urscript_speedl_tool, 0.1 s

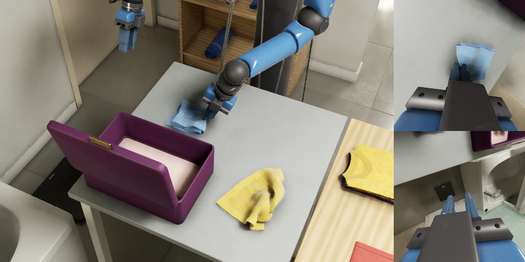R -231 1013 1298, -19 93 -33, -46 -38 -80, 28. L 32 1181 1141, -37 93 8, -87 -37 34, 6. Base. Camera 1225, 0 74 67, 100 0 0

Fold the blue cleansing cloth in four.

speedl(in_tool([0.000, 0.000, 0.000, 0.00, 0.00, 0.00]), a=5) # right
rq_move(178) # right
speedl(in_tool([0.016, 0.076, -0.117, 0.11, -0.01, 0.10]), a=5) # left
rq_move(242) # left
set_base([0.000, 0.000, 0.00])
